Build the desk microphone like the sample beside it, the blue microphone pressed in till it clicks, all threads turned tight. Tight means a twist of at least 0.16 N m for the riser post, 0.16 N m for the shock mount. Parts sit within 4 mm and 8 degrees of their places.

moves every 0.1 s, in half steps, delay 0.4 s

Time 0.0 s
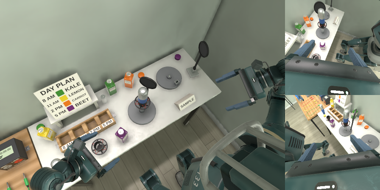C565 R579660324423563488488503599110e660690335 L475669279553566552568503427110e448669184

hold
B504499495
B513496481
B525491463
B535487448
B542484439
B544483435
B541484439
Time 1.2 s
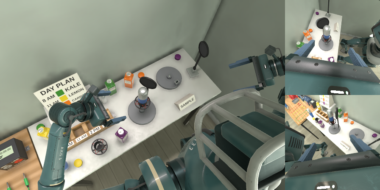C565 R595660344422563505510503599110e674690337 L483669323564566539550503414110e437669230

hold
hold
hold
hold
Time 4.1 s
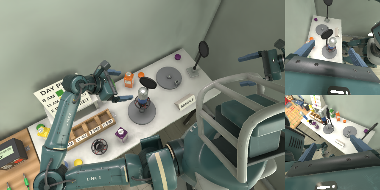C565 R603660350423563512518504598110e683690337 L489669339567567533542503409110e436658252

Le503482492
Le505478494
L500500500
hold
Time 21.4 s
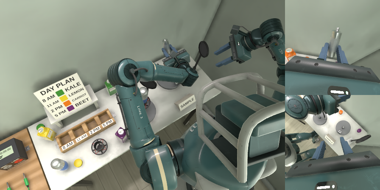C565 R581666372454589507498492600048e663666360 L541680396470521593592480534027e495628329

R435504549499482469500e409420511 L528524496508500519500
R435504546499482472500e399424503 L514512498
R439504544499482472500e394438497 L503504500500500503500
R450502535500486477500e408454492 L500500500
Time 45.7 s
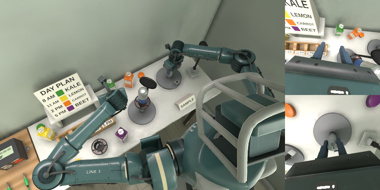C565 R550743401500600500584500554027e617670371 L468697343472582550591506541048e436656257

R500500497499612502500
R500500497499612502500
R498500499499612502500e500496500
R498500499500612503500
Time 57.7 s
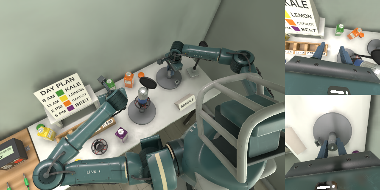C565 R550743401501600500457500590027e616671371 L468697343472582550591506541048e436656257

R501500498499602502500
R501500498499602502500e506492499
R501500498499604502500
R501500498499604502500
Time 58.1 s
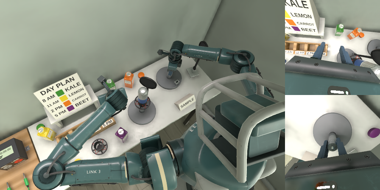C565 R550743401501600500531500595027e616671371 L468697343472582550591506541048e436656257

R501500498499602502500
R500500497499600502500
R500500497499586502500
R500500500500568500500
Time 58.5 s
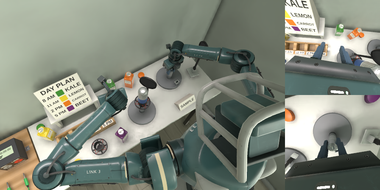C565 R550743401501600500588499547027e616670371 L468697343472582550591506541048e436656257

R500500500499548502500
R502500501499528502500
R502500501502514501500
hold
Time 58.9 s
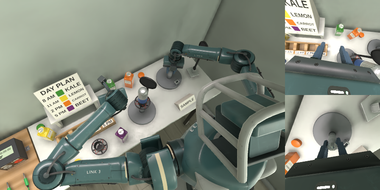C565 R550743401501600500599499484028e616670371 L468697343472582550591506541048e436656257

R502500501500504500500
hold
hold
R502500501500502500514
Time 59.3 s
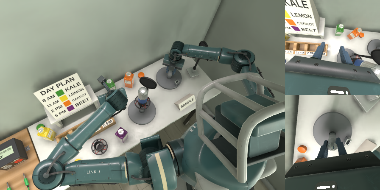C565 R550743401500600500595500468027e617670371 L468697343472582550591506541048e436656257

hold
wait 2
R498498499 L498502499498500499540
R498490499 L496510489495498496540
R498476499 L488520476492496494540
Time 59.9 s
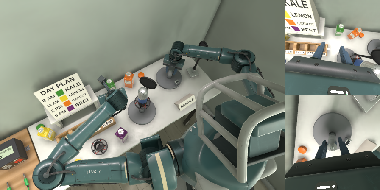C565 R550744401500600500594500467041e617670371 L468697343472582550591506541048e436656257

R501456498502500501500 L476538456487494487540
R505440496506500502500 L465554440481492483533
R520436487513500503500 L459562431476490482500
R537442475522500504500 L459564428475490481500
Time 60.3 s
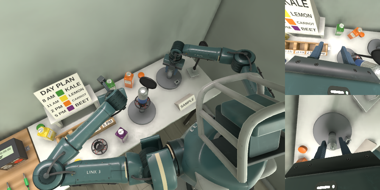C565 R550742401500600500594500467041e617669371 L468698342473583548591505542067e436658254

R561464466528500506500 L463566424475488481500
R577486458530500507500 L471564420473488482500
R589500460532500507500 L479562416473488482500
R595504465532500507500e610490466 L488560413473488482500e529534449
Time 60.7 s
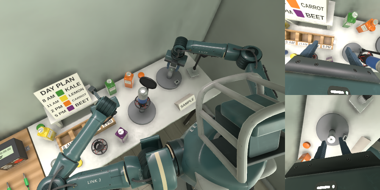C565 R552731400499600505594503467041e622663371 L461708331480591536589501546095e437667244

R600506471532500507500 L493560414475490486500e532534449
R601504477532500507500 L496554424480490490500e528512453
R596508480528500506500 L497540442488494493500e521492466
R589510482524500505500 L496526462492496497500e514494478
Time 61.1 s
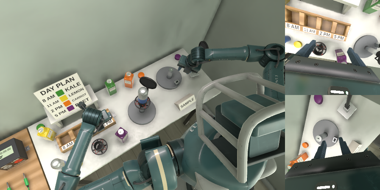C565 R570727391492595531593518469041e651657366 L453724311493599514583498555104e444678228

R568510487515500504500 L498512483
R543508490507500500500
R521504496
hold
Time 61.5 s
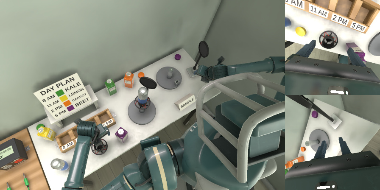C565 R591728386487585551592530474041e673661353 L452735297500600501580499560104e450679220

L500500500
R500500500
hold
hold
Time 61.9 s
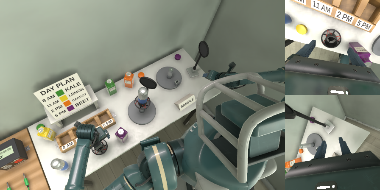C565 R599729385486582556592532476041e679663347 L452736296500600500580500561104e450679219

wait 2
L498508499
L496518499
L494532498
L494542498
L494546498e492482507
L495542496e489472511
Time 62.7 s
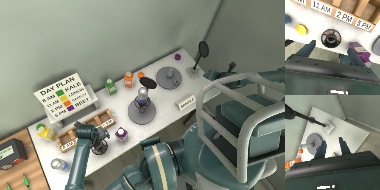C565 R599729385486582556592532476041e679662347 L452736296500600500580500560104e450679219

L497538498e487472513
L498534499e487474517
L498526499e489482517
L500516500e493490512
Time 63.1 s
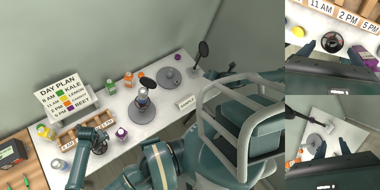C565 R599729385486582556592532476041e679662347 L451746295500600500580500560104e448675221

L500506500
hold
L500500500499500502500
hold
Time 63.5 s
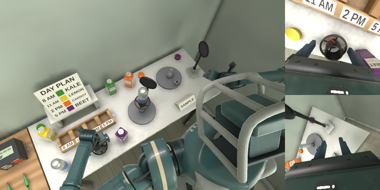C565 R599729385486582556592532476041e679662347 L451752295500600500580500560104e446672223

hold
L500500500500500500494
hold
L500500500500500500494
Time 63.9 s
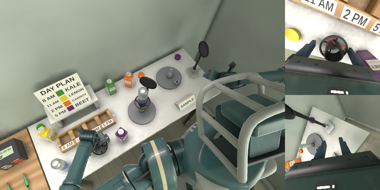C565 R599729385486582556592532476041e679662347 L451753295500600500580500560104e446671224

L500500500500500500494
L500500500500500500494
L500500500500500500494
L500500500500500500494
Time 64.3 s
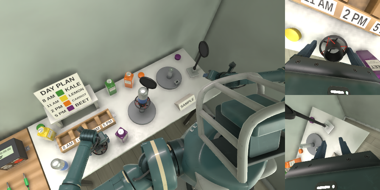C565 R599729385486582556592532476041e679662347 L451753295500600500580500560096e446671224

L500500500500500500494
L500500500500500500494
hold
L500498500
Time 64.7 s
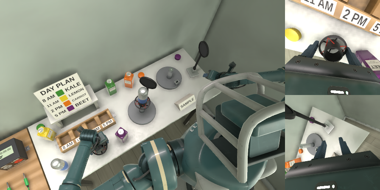C565 R599729385486582556592532476041e679662347 L451753295500600500580500560086e446671224

L500488503500500500494
L501476508
L505458524
L508442542
L513438563
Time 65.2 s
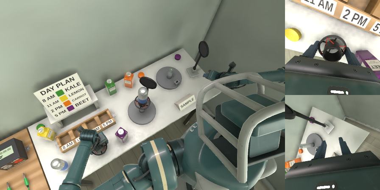C565 R599729385486582556592532476041e679662347 L451753295500600500580500560082e446671224

L518442579
L520448589501494498500
L523452591500488500500
L528454592500482500500
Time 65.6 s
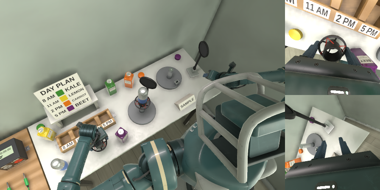C565 R599729385486582556592532476041e679662347 L452742302500600500580500560082e442670230

L531456592500476500500
L532458590500472500500e495468602
L533458591500472500500e502462600
L536458591500472500500
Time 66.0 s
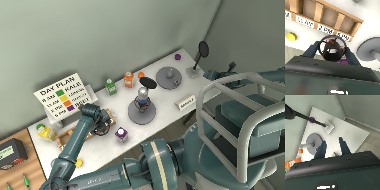C565 R599729385486582556592532476041e679662347 L456732318500600500577500564082e437667245

L540462589500472500500
L544464587502470501500
L547464586502470501500
L550466586500472500500
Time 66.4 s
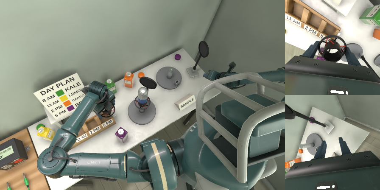C565 R599729385486582556592532476041e679662347 L464722340500600500561500579082e436658273

L554468584500472500500
L559472581500472500500e551474585
L565472580502472501500
L568474575502472501500
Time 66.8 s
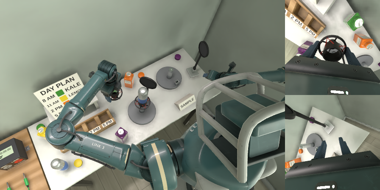C565 R599729385486582556592532476041e679662347 L473715356500600500545500589082e440654288

L574480572500470500500
L577486567500470500500
L583490563500472500500
L586498556502472501500
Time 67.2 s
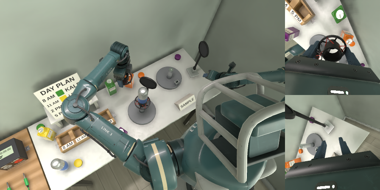C565 R599729385486582556592532476041e679663347 L486709374500600500525500597082e451648307

L591502552502472501500
L594508545500472500500
L595516537500472500500
L595526530502472501500
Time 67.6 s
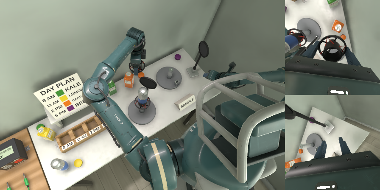C565 R599729385486582556592532476041e679663347 L503705389500600499503501600082e466647322

L596530526502470501500
L594536522500470500500
L594540519500472500500
L589542518500474500500
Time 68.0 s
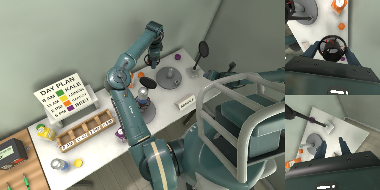C565 R599729385486582556592532476041e679663347 L524707398500600499481501598082e485649333

L581538519502476501500
L561526516502480501500
L539514515500488500500
L517506511501494498500
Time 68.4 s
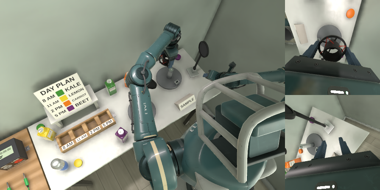C565 R599729385486582556592532476041e679663347 L547716403500600499458501591082e509657340

hold
hold
hold
hold
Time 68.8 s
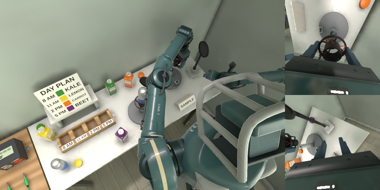C565 R599729385486582556592532476041e679663347 L559721407500600499447501585082e524663340

hold
hold
L494500495500500500507
L486500489
L475500481
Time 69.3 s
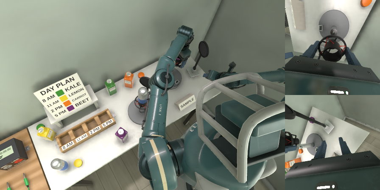C565 R599729385486582556592532476041e679663347 L559721407500600500447500585082e524662340

L470502477
L475506481
L485514486
L492518494
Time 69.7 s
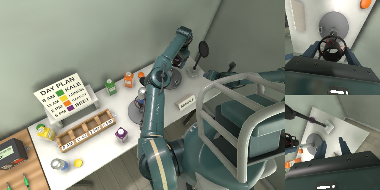C565 R599729385486582556592532476041e679663347 L556721405500600500447500585082e516660340

L497520498499500502500
L500516500
L502512501
L500506500
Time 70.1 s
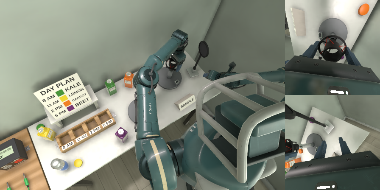C565 R599729385486582556592532476041e679663347 L552724402500600500447500585082e508659340

hold
hold
L498504499
L498506499
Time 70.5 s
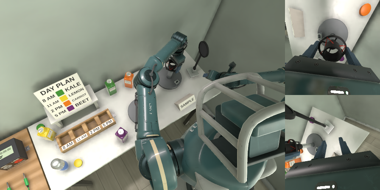C565 R599729385486582556592532476041e679663347 L552726402500600500447500585082e509661340

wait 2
L499508502500546500500
L499508502501590498500
L499508502501608498500
L499508502501612498500
L499508502500612500500
L500506503501610498500
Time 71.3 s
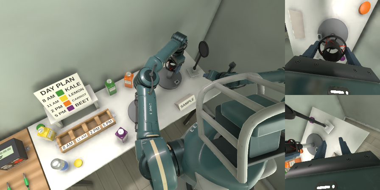C565 R599729385486582556592532476041e679663347 L552726402500600500467500594082e509661340

L500506503501612498500
L500506503501612498500
L500506503502610497500
L502506501502610497500
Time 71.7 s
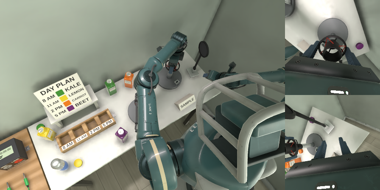C565 R599729385486582556592532476041e679663347 L552726402500600500536500593082e509662340

L502506501502612497500
L502506501501612496500
L503506500501612496500
L503506500501610496500
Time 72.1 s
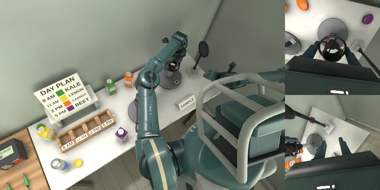C565 R599729385486582556592532476041e679663347 L552726402499600499593501537082e510664340

L503506500501612496500
L502506497498612496500
L502506497498612496500
L502506497498610496500
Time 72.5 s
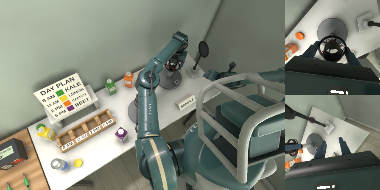C565 R599729385486582556592532476041e679663347 L552726402499600500591501458082e510664340

L501506496498610496500
L501504496498612496500
L501504496497612498500e498500499
L498504496498610499500
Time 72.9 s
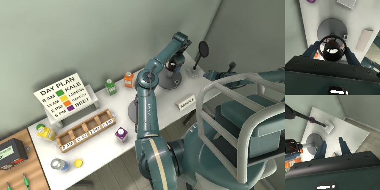C565 R599729385486582556592532476041e679663347 L553727402499600501521501402082e509665340

L498502496498612499500
L498502496498610499500
L498500496498610499500
L497500498500610497500
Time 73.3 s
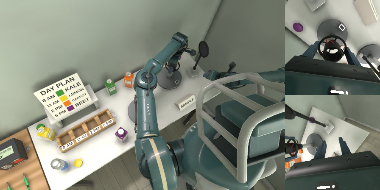C565 R599729385486582556592532476041e679662347 L553727402500600501443501418082e508665340

L497498498500610497500
L497498498500602497500
L497498498500564497500
L498498499500524497500
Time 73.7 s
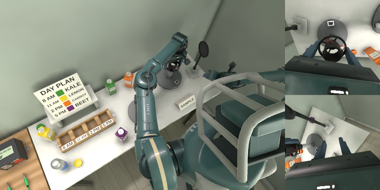C565 R599729385486582556592532476041e679662347 L552727402500600500403500476082e508665340

hold
hold
L498498499498452499510
L498498499498406499509
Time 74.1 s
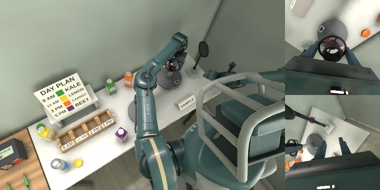C565 R600729385486582556592532476041e679662347 L552727402499600501410499544082e508666340

L500498500498388499500
L500500500500388500500
L502500501499388502500
L502500501499388502500
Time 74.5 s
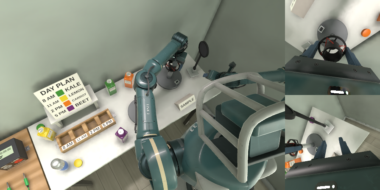C565 R599729385486582556592532476041e679662347 L552727402499600500405499533086e508666340

L502500501499388502500
L500500500500388500500
L500500500500388500500
L500500500499388502500
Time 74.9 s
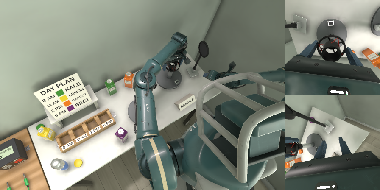C565 R599729385486582556592532476041e679662347 L552726402500600500418500443091e508666340

Re500502500 L502500501499388502500e506490499
L502500501499388502500
L500498500499388502500
L500500500499388502500
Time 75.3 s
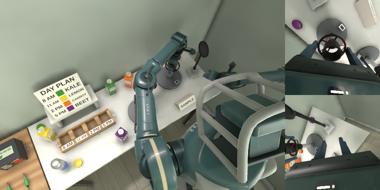C565 R599729385486582556592532476041e679662347 L552726402500600500477500403091e507665340

L500500500499388502500
L502500501499388502500
L502500501499388502500
L500500500499388502500
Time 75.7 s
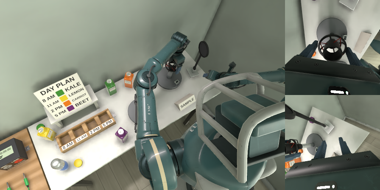C565 R599729385486582556592532476041e679663347 L552726402500600500565500424091e508664340

L499500502499388502500
L499500502499388502500
L502500501499388502500
L502500501499388502500
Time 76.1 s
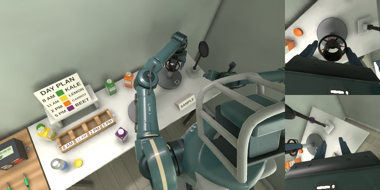C565 R599729385486582556592532476041e679663347 L552727402500600500600500497091e509663340

L502500501499388502500
L500500500499388502497
L500500500499388502500
L500500500499388502497
